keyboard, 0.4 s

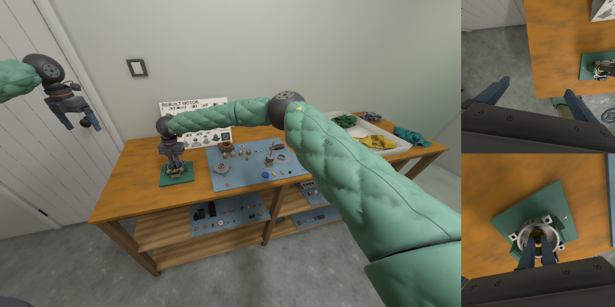R -282 542 578, 0 99 -14, 100 0 -1, 13. L -596 313 553, 0 100 0, 100 0 -7, 110. Camera 1461, 0 63 78, 100 -1 0

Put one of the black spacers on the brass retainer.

R> f1 s2 i5 x6
